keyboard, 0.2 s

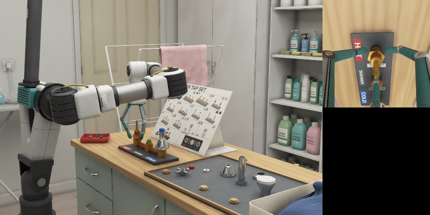R -110 489 1953, 0 100 0, 100 0 3, 47, tips 0 -30 199, 26 15 199, -26 15 199. Base. Camera 1430, 0 18 98, 100 1 0

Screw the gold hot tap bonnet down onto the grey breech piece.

> w1 q25
